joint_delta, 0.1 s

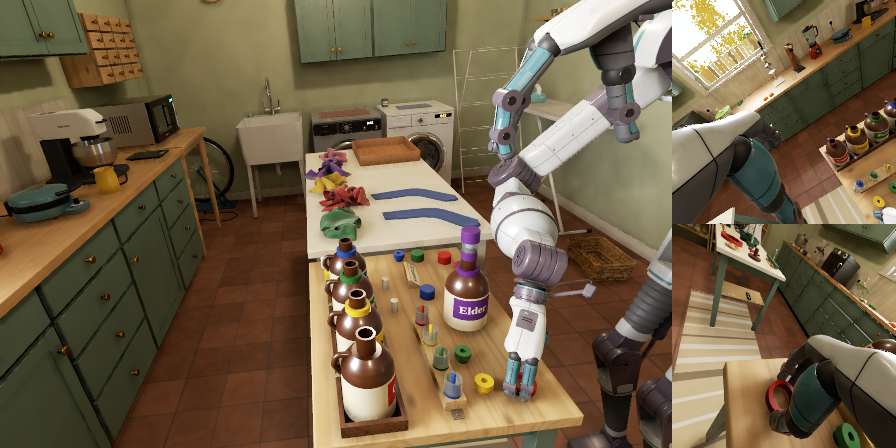R joints 55 15 -79 93 29 -56 30, 551 220 -10, 0 0 -100, 64 77 0, 47, tips 22 23 153, 34 90 154, 9 91 154. L joints 74 58 -29 111 64 -101 33, 650 378 550, 0 0 -100, -100 0 0, 119, tips 22 14 152, 30 -130 154, 6 -130 154. Torso joints 554. Camera 925 804 664, -2 -91 -42, -100 6 -8

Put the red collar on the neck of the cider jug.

R511502508520512477500485t502517497i499490498m500491498
